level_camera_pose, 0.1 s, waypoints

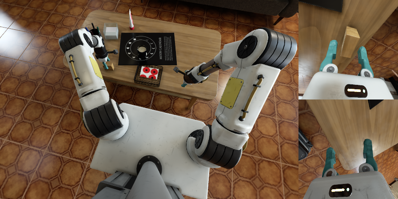R 220 721 414, 1 91 42, 23 -41 88, 72. L -294 784 571, 0 100 -1, -5 -1 -100, 52. Camera 848, 0 93 36, 100 0 0
R555680354501591542523459588072 L427696393500600499495499400052

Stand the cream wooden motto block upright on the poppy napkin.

R555680353502591542523459588072 L426704392500600500495500400050
